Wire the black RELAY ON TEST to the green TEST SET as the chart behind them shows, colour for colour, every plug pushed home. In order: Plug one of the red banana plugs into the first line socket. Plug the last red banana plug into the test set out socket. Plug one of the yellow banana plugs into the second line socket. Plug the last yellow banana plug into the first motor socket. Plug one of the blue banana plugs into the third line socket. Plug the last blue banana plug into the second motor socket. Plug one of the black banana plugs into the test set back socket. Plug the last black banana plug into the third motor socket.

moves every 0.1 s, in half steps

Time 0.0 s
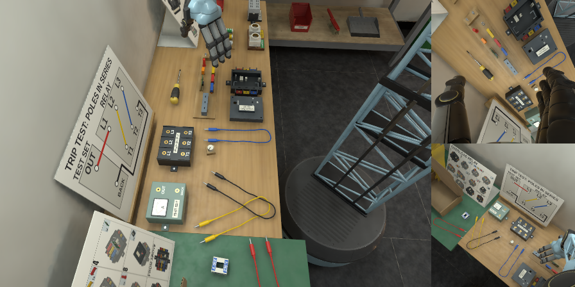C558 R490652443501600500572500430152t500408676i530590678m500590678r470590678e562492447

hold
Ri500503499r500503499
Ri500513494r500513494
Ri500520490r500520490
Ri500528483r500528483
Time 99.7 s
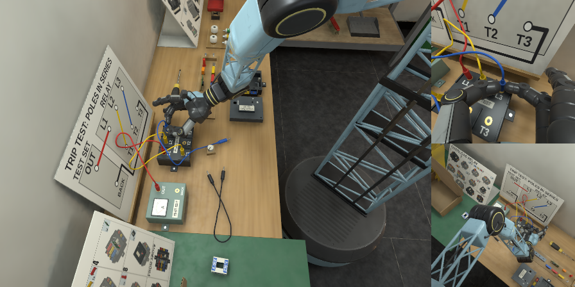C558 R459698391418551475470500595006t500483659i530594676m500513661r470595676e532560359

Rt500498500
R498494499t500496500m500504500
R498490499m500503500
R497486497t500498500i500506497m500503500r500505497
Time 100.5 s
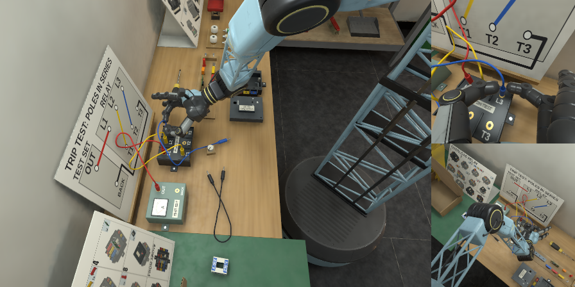C558 R458695390418551475470500595012t500481658i530616664m500516661r470616663e532557357

Rt500501500i500509492r500509493
Ri500506495r500506495
hold
Rt500502500i500502498m500497499
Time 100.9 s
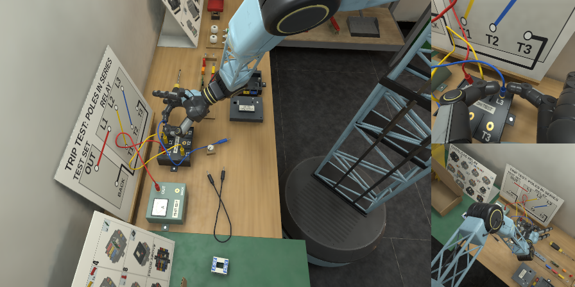C558 R458695390418551475470500595011t500482658i530625657m500516661r470624657e532557357

Rt500500499m500499499
Rt500504498i500499501m500493497r500498502
Rt500501500i500502498m500499500r500501500
Rt500501500m500499500
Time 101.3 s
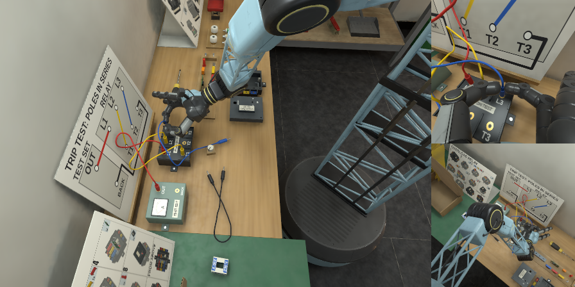C558 R458695390418551475470500595005t500484657i530622659m500512659r470625657e532557357

Rt500505498i500500499m500493496r500497502
R500502500t500509495i500496503m500486492r500493506
Rt500509495i500493505m500486492r500491507
Rt500506497i500492506m500491496r500491507
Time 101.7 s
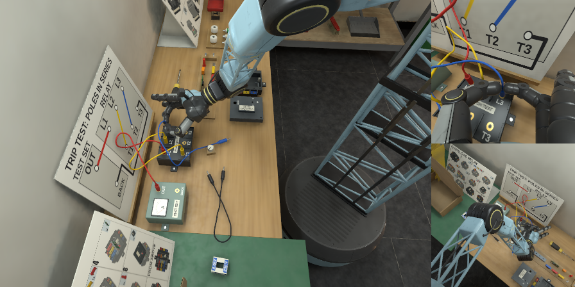C558 R458695390418551474470500595002t500485657i530612668m500510658r470613667e532557357

Rt500505498i500495503m500494498r500494504
R502504501t500504498r500497502
R502508501i500501499m500495498
R502512501t500503499m500496499r500497502
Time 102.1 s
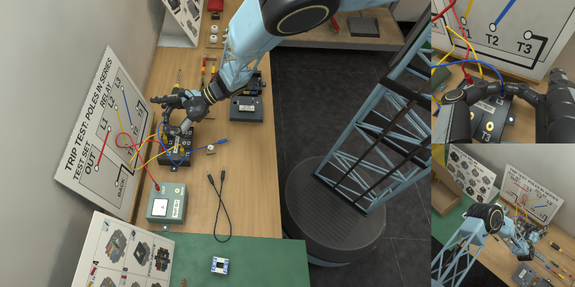C558 R458695390418551474470500595002t500485657i530603673m500510659r470608670e532558357

R502518501i500506496m500497499r500498501
R502520501i500508495m500498500r500501499
R502522501t500502499i500509494r500503498
R500520500i500509494r500502498
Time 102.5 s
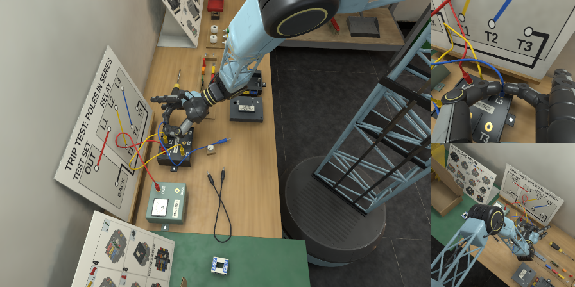C558 R457697390418551474470500595002t500485657i530609669m500510658r470609670e532559358

R503518499r500501499
Rt500503499m500497500
Ri500500499r500496502
Rt500504499i500498502m500496500r500494504
